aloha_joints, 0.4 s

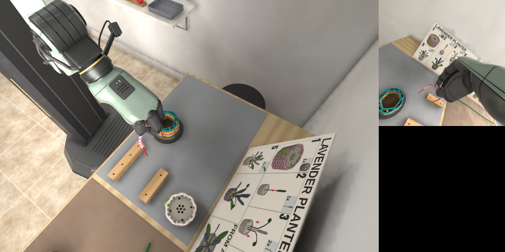R joints 26 16 121 9 -100 -10, 575 -183 237, 1 0 -100, 98 -19 1, 3, tips 20 45 148, 30 67 149, 8 67 149, -13 50 69. Torso joints 688. Camera 791 -397 700, -22 46 -86, 92 40 -2
[0.452, 0.280, 2.119, 0.160, -1.752, -0.173, 0.03, 0.020, 0.045, 0.148, 0.030, 0.067, 0.149, 0.008, 0.067, 0.149, -0.013, 0.050, 0.069, 0.688]

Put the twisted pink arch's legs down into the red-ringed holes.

[0.257, 0.137, 2.292, 0.041, -1.730, -0.036, 0.00, 0.021, 0.050, 0.146, 0.030, 0.065, 0.149, 0.008, 0.065, 0.148, -0.013, 0.050, 0.070, 0.688]
